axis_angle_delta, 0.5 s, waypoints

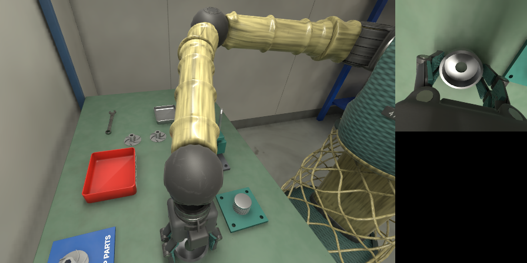R 786 -11 784, 0 0 -100, -99 15 0, 80. Camera 869 151 1234, -37 -70 -61, -90 43 5

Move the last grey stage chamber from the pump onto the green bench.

position: 0.0 0.0 -0.2; rotation: -0.81 -0.42 -0.41 0.1; gripper: 9.8
